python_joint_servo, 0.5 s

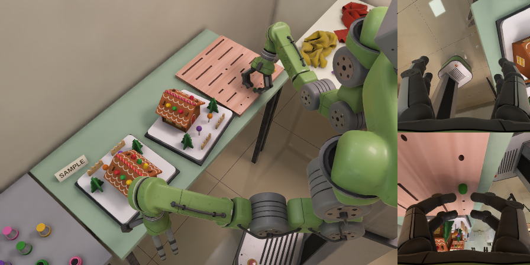R joints 48 -20 71 50 89 -151 -140, 385 -382 23, 14 45 -88, -96 29 0, 23, tips 18 -19 130, 18 19 130, -18 20 130, -18 -19 131. L joints 20 -20 92 44 111 159 -132, 460 337 136, 0 0 -100, 74 -67 0, 126, tips 18 74 147, 18 -74 147, -18 -74 147, -18 74 147. Torso joints 712. Base. Camera 236 586 1100, 21 -52 -83, -92 -38 0
right.servo_j([0.836, -0.353, 1.244, 0.872, 1.553, -2.636, -2.444])
right.gripper.move(0.023)
right.move_thumb(0.018, -0.019, 0.130)
right.move_index(0.018, 0.019, 0.130)
right.move_middle(-0.018, 0.020, 0.130)
right.move_ring(-0.018, -0.019, 0.131)
left.servo_j([0.355, -0.343, 1.605, 0.774, 1.933, 2.771, -2.303])
left.gripper.move(0.126)
left.move_thumb(0.018, 0.074, 0.147)
left.move_index(0.018, -0.074, 0.147)
left.move_middle(-0.018, -0.074, 0.147)
left.move_ring(-0.018, 0.074, 0.147)
torso.move(0.712)
base.move(0.000, 0.000, 0.000)

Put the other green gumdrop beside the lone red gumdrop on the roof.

right.servo_j([0.837, -0.331, 1.171, 0.901, 1.509, -2.588, -2.494])
right.gripper.move(0.011)
right.move_thumb(0.018, -0.015, 0.130)
right.move_index(0.018, 0.013, 0.130)
right.move_middle(-0.018, 0.012, 0.130)
right.move_ring(-0.018, -0.013, 0.130)
